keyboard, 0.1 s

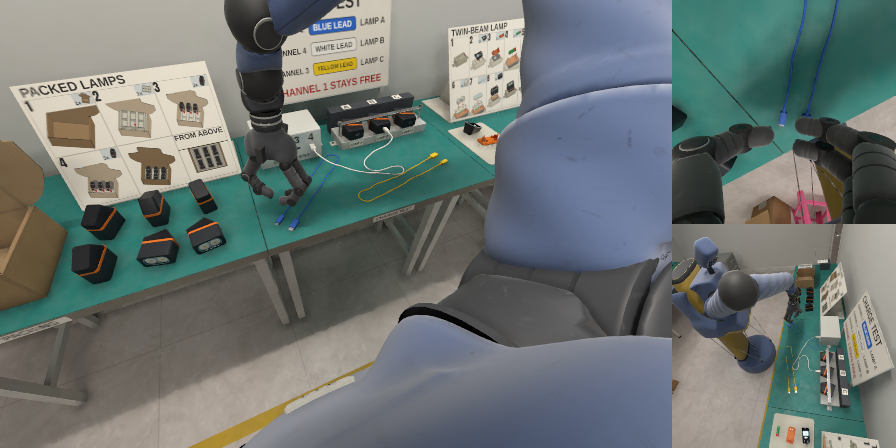R -141 445 452, -4 99 -12, 96 0 -28, 22, tips 0 -23 158, 15 22 160, -15 22 160. Base. Camera 517, 0 77 64, 100 0 0

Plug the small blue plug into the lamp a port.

> a1 f12 w1
